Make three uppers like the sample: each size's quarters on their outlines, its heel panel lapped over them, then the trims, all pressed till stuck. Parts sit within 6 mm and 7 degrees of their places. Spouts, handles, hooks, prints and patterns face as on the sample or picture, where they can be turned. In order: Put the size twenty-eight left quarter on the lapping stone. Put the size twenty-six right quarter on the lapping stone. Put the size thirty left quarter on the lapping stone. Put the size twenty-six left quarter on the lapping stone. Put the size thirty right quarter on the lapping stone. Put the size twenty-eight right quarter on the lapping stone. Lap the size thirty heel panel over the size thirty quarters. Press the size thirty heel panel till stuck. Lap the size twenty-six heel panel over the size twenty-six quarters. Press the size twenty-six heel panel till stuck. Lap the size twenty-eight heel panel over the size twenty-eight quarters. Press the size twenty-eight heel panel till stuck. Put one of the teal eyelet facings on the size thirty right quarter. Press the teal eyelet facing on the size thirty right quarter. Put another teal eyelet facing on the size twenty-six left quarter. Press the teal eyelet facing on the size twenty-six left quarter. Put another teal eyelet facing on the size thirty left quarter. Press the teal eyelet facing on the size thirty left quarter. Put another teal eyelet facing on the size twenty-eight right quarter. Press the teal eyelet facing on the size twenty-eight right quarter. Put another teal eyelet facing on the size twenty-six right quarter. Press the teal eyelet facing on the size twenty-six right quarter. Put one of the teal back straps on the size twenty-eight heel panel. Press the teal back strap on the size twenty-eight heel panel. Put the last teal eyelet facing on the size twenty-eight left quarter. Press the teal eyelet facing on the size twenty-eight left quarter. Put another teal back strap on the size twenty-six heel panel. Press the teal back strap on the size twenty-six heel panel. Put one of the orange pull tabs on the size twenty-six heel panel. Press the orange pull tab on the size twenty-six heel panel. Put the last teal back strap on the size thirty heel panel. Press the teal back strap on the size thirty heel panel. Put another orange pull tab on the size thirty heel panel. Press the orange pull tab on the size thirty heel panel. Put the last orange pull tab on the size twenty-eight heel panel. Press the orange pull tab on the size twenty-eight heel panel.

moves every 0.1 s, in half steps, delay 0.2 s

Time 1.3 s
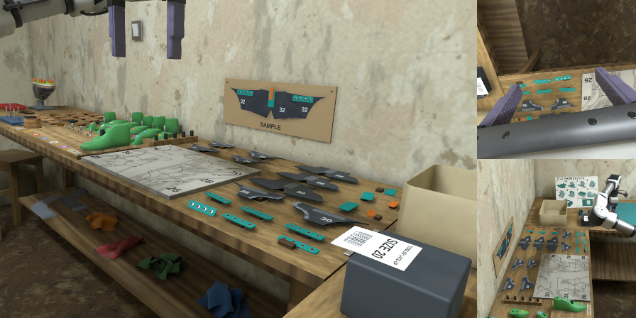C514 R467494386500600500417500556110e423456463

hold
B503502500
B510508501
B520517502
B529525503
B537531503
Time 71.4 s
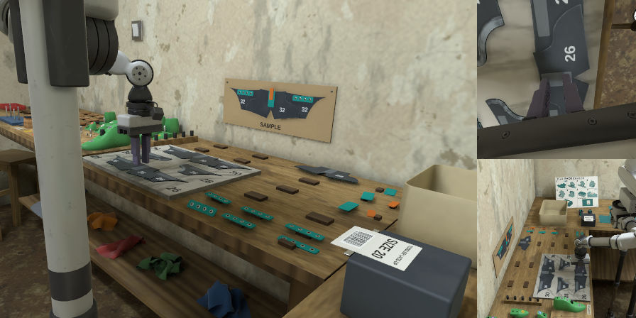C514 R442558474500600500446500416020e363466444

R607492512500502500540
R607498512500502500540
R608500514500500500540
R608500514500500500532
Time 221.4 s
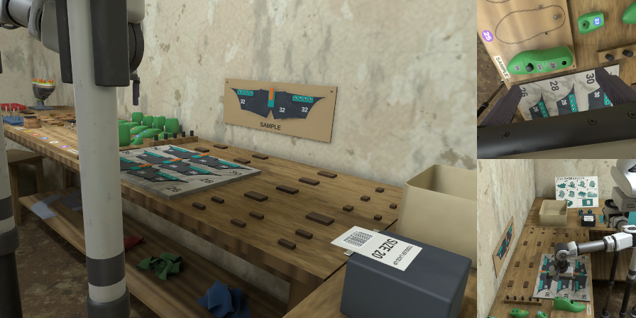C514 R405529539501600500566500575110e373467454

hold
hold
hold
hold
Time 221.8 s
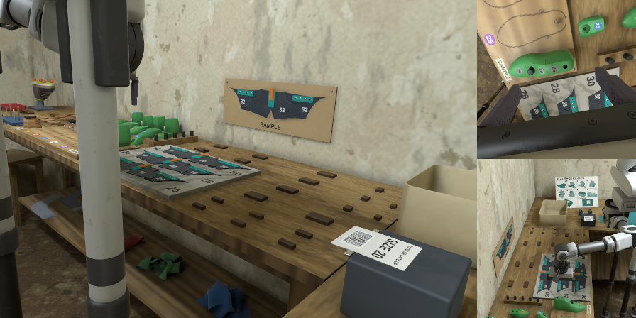C514 R404529539500600500566500575110e372467454

hold
hold
hold
hold
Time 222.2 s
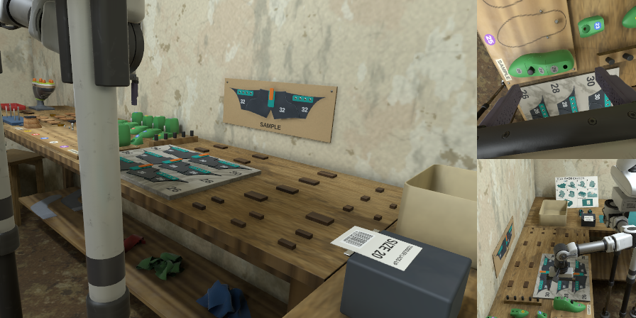C514 R405529539500600500566500575110e372467454

hold
hold
hold
hold
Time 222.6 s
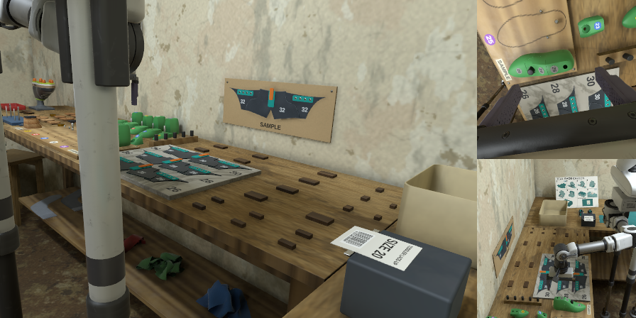C514 R405529539500600500566500575110e372467454

done
